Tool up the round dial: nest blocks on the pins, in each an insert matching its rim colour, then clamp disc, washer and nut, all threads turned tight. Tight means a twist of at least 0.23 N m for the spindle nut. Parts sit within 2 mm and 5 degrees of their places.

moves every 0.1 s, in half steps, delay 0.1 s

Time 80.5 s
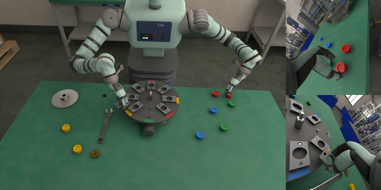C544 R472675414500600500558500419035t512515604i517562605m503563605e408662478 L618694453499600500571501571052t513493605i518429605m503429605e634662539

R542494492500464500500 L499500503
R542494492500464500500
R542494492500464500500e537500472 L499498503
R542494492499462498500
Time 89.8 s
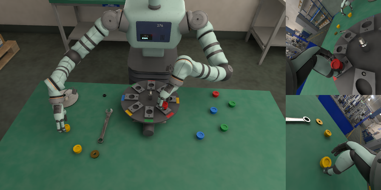C544 R402694398500600500510500400051t512507604i518571605m503571605e397662494 L521674411500600500570500571028t512482604i518441605m503441605e599661454

hold
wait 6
L499500504
L498504505
L499504503
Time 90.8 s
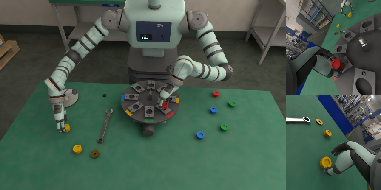C544 R402694398500600500510500400051t512507604i518571605m503571605e397662494 L521674411500600500570500571028t512482604i518441605m503441605e599661454

L501504502
L501504502
L501506502
L503506501
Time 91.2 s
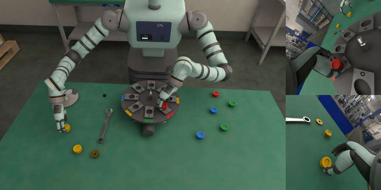C544 R402694398500600500510500400051t512507604i518571605m503571605e397662494 L520676411500600500570500571028t512482604i518441605m503441605e599662455

L503506503
L501506504
L501506502
hold
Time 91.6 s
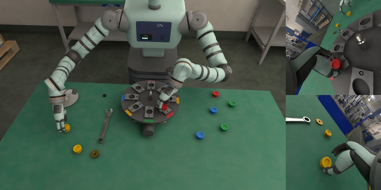C544 R402694398500600500510500400051t512507604i518571605m503571605e397662494 L520678412500600500570500571028t512482604i518441605m503441605e599663456

hold
Lt501487498i499509498m501504500
L503498501t500498500i500502500m500501500
Lt500501500i500499500m500499500
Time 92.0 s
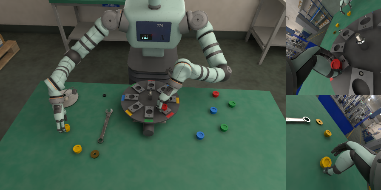C544 R402694398500600500510500400051t512507604i518571605m503571605e397662494 L520678412500600499570501571029t512483605i518441605m503442605e599663456

Lt500501500i500498500m500498500
Lt500501500i500498500m500497500
Lt500501500i500497500m500497500
Lt500506500i500492500m500491501
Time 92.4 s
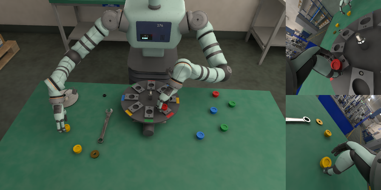C544 R402694398500600500510500400051t512507604i518571605m503571605e397662493 L520678411500600500570500571033t512486605i518439606m503440604e599663456

L501494502t500508500i500490500m500486501
L503478503t501506500m500485501
L512462504500498500500m500495500
L544462510500496500500m500501500
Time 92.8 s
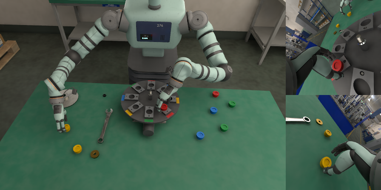C544 R402695398500600500510500400051t512507604i518571605m503571605e397662494 L521676412500600500570500571052t513492605i518429606m503426605e599662455

L578472517500494500500e560486526
L598494521500494500500e574500548
L603516523502494499500e577508564
L605528523502492499500e573510576
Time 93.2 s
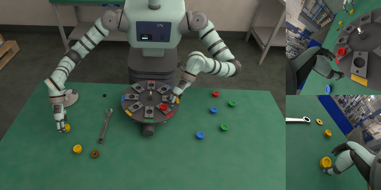C544 R402694398500600500510500400051t512507604i518571605m503571605e397663494 L540673416500600500566500575052t513493605i518429606m503429605e616660464

L603534522500492500500e567510585
L601536522500492500500e560508587
L601536522502492499500e552504588
L601536522501492497500e543500589
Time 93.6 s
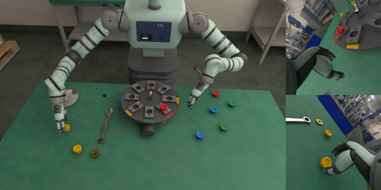C544 R402694398500600500510500400051t512507604i518571605m503571605e397663494 L560680419499600500562501578052t513493605i518429606m503429605e627661479

L601536522499492498500e536500587
L596536520500494500500e526502582
L589536518500494500500e516504571
L562534514
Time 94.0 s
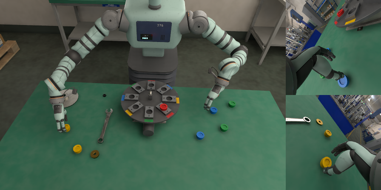C544 R402694398500600500510500400051t512507604i518571605m503571605e397663493 L582689423499600500558501581052t513493605i518429606m503429605e635661499

L535528509501498497500
L514516504
L503508501
hold
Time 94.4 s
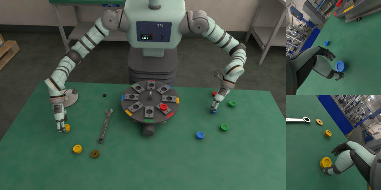C544 R402694398500600500510500400051t512507604i518571605m503571605e397662493 L589694425500600500557500582052t513493605i518429606m503429605e636663507

hold
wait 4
L498498501
hold
hold
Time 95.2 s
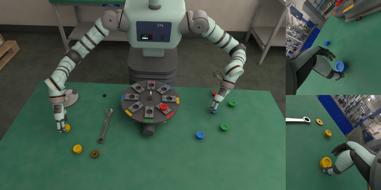C544 R402694398500600500510500400051t512507604i518571605m503571605e397662493 L589695425500600500557500582052t513493605i518429606m503429605e636663507

hold
L501510502t500496500i499504500m500505500
L501522502
L499522503i500504500m500505500
L501516502t500496500i500505500m500505500
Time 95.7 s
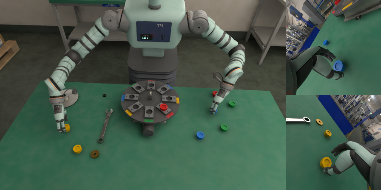C544 R402694398500600500510500400051t512507604i518571605m503571605e397663493 L589697425500600500557500582046t513490605i518431606m503432605e635664507

L501508502t500496500i500505500m500505500
Lt499496500i500505500m500505500
Lt499496500i500506500m500505500
Lt500495500i500506500m500505500
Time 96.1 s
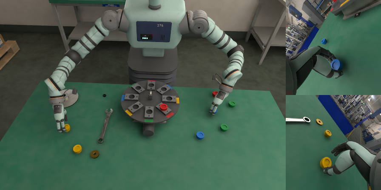C544 R402694398500600500510500400051t512507604i518571605m503571605e397662493 L589700425500600500557500582035t513486605i518438606m503438605e634666508

Lt500495500i500506500m500505500
Lt500498500i500502500m500501500
Lt501490498i500506498m500502499
Lt501482496i500511497m500504498
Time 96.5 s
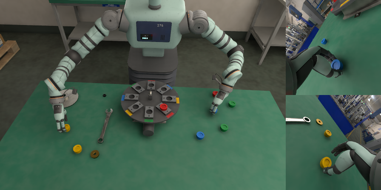C544 R402694398500600500510500400051t512507604i518571605m503571605e397662493 L589700425500600500557500582032t513485605i518441606m503441606e634666508

Lt502478494i499514496m500507498
hold
L499494503t502479494i499516495m501508497
L494480502
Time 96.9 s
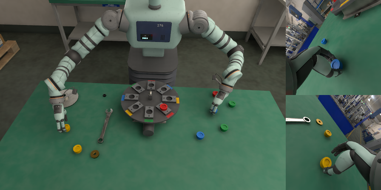C544 R402694398500600500510500400051t512507604i518571605m503571605e397663493 L589700425500600500557500582029t513483604i518441606m503441605e634666508

L487462505500506500500
L462448513500518500500e509480476
L436442522500530500500e506480462
L418446526500536500500e502482451
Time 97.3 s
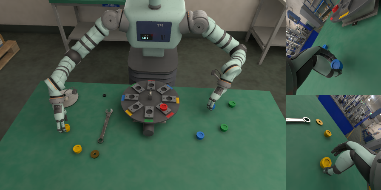C544 R402694398500600500510500400051t512507604i518571605m503571605e397662493 L582691426500600500564500576028t513483604i518442605m503442605e636663505

L409450530501536502500e494486441
L405452531501538502500
L405456531501538502500
L405458531501538502500
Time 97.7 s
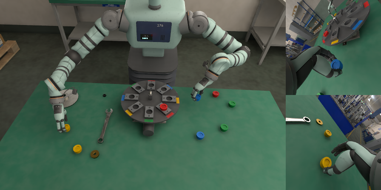C544 R402694398500600500510500400051t512507604i518571605m503571605e397663493 L563681433501600500583499556028t513483604i518442605m503442605e635659493

L405460531501538502500e458498417
L403464532501538502500e446504417
L401470532501538502500e435504417
L401478532501536502500e428508421
